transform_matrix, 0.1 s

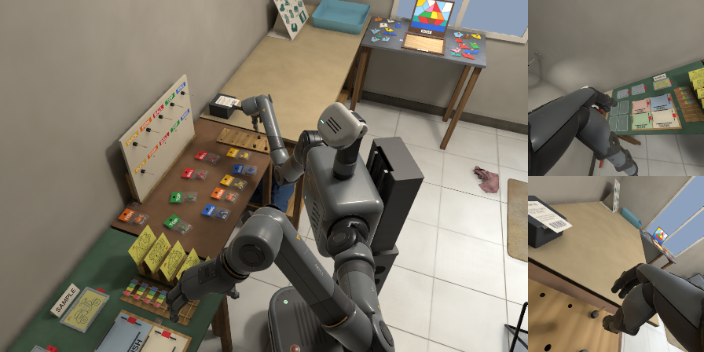R 193 -748 886, -3 -4 -100, -61 -79 5, 44, tips 17 17 124, 26 77 124, 6 78 125, -15 78 121. L 466 386 1356, 0 0 -100, -100 0 0, 96, tips 17 13 122, 29 -106 123, 6 -107 125, -18 -107 121. Base. Camera 414 778 2098, -11 -69 -71, -99 15 1
right matrix: 0.793 -0.609 -0.030 0.193 -0.609 -0.792 -0.044 -0.748 0.003 0.054 -0.999 0.886; gripper: 0.044; thumb: 0.017 0.017 0.124; index: 0.026 0.077 0.124; middle: 0.006 0.078 0.125; ring: -0.015 0.078 0.121
left matrix: 0.000 -1.000 0.001 0.466 -1.000 0.000 0.000 0.386 0.000 -0.001 -1.000 1.356; gripper: 0.096; thumb: 0.017 0.013 0.122; index: 0.029 -0.106 0.123; middle: 0.006 -0.107 0.125; ring: -0.018 -0.107 0.121
base: 0.000 0.000 0.000

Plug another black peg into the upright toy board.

right matrix: 0.792 -0.609 -0.035 0.196 -0.610 -0.791 -0.050 -0.751 0.003 0.061 -0.998 0.875; gripper: 0.045; index: 0.027 0.077 0.124
left matrix: 0.001 -1.000 0.000 0.467 -1.000 -0.001 0.000 0.387 0.000 0.000 -1.000 1.355
